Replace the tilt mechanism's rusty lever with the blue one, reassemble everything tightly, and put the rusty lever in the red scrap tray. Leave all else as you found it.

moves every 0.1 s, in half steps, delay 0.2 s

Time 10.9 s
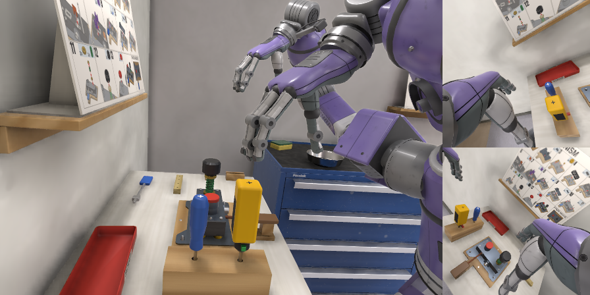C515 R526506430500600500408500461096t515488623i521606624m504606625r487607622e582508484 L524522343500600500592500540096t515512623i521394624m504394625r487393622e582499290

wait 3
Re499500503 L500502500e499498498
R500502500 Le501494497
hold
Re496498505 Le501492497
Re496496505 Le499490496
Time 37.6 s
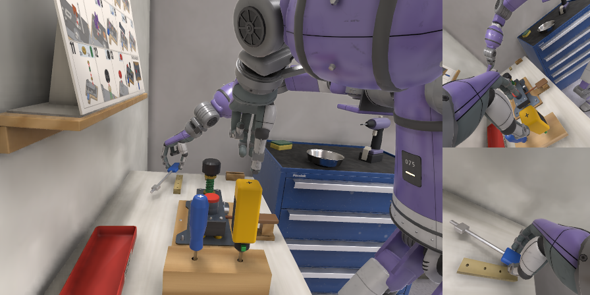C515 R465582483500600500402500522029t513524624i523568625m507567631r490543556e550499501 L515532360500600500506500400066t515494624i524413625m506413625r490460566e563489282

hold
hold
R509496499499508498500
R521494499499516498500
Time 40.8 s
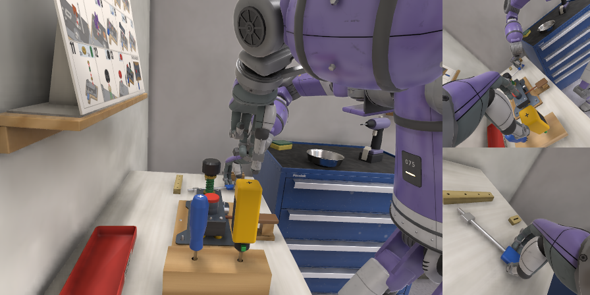C515 R517595480500600500450500587031t516523624i523571625m507566630r490543556e564504509 L515532360500600500506500400066t515494624i524413625m506413625r490460566e563489282

Rt500499500i500501500m500501500
R500502500i500502500m500502500
Rt500500499i500503500m500503500
Rt500499500i500503500m500503500
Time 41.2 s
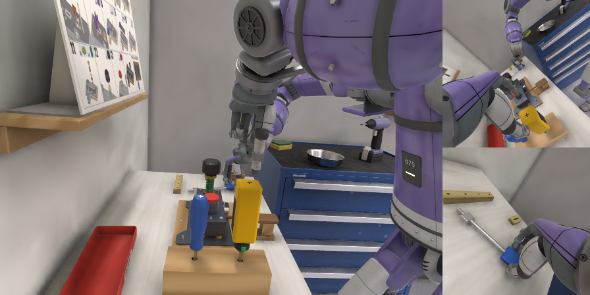C515 R517595480500600500450500587034t516520625i524572625m507567630r490543556e564504509 L515532360500600500506500400066t515494624i524413625m506413625r490460566e563489282

Rt499497500i500506500m500506499r500499501
Rt499492499i500511500m499515496r500499505
Rt499493500i500510500m499517495r500499505
Rt499497500i500505500m500508497r500499506
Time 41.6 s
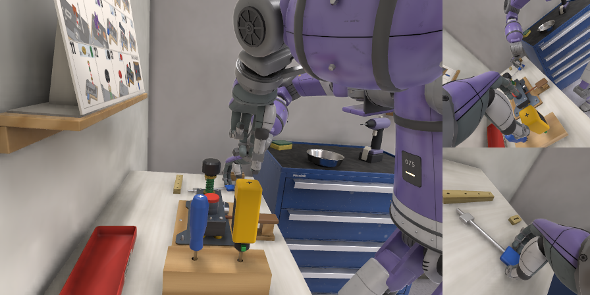C515 R517595480500600500450500587042t516518624i524577625m507571629r490542557e564504509 L515532360500600500506500400066t515494624i524413625m506413625r490460566e563489282

Ri500499500m500500499r500499505
Rt500502500i500497500m500496501r500499504
Ri500496500
Ri500496500
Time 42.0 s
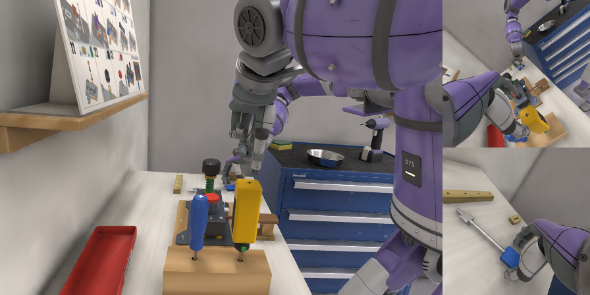C515 R517595480500600500450500587055t515513624i524583625m506582625r490541564e564504509 L515532360500600500506500400066t515494624i524413625m506413625r490460566e563489282

hold
R500498500
R500486500
R500470500
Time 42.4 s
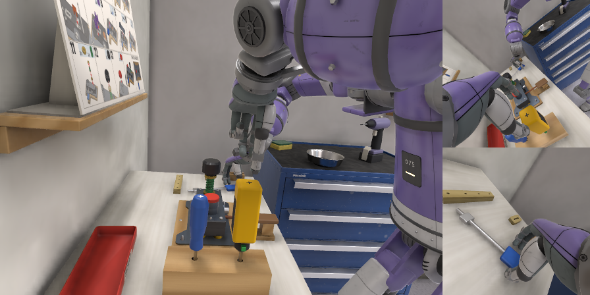C515 R517595480500600500450500587051t515514624i524579625m506580626r490540566e564504509 L515532360500600500506500400066t515494624i524413625m506413625r490460566e563489282

R499446498
R497424495t500497500i500504500m500503499
R494408483t500492500i500508500m500508499
R489402469500498500500m500507500
